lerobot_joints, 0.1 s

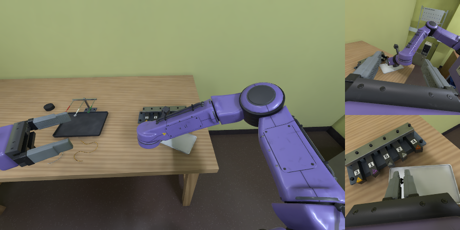R joints 105 16 60 100 23 104 91, 573 -98 69, 64 -41 -65, -54 -84 0, 12. L joints 142 100 47 128 -4 -53 126, 420 191 311, 27 -96 -7, -96 -27 3, 94. Torso joints 699. Camera 129 -19 597, 69 -16 -70, -23 -97 0
{"right_j1.pos": 105.3, "right_j2.pos": 15.7, "right_j3.pos": 59.9, "right_j4.pos": 100.3, "right_j5.pos": 23.4, "right_j6.pos": 104.3, "right_j7.pos": 90.8, "right_grip.pos": 13, "left_j1.pos": 141.9, "left_j2.pos": 99.9, "left_j3.pos": 47.2, "left_j4.pos": 128.0, "left_j5.pos": -4.3, "left_j6.pos": -53.2, "left_j7.pos": 126.1, "left_grip.pos": 100, "t1.pos": 698.6}

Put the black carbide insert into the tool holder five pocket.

{"right_j1.pos": 103.7, "right_j2.pos": 9.2, "right_j3.pos": 60.3, "right_j4.pos": 89.1, "right_j5.pos": 27.2, "right_j6.pos": 110.8, "right_j7.pos": 90.9, "right_grip.pos": 0, "left_j1.pos": 141.9, "left_j2.pos": 99.9, "left_j3.pos": 47.2, "left_j4.pos": 128.0, "left_j5.pos": -4.3, "left_j6.pos": -53.2, "left_j7.pos": 126.0, "left_grip.pos": 100, "t1.pos": 698.5}
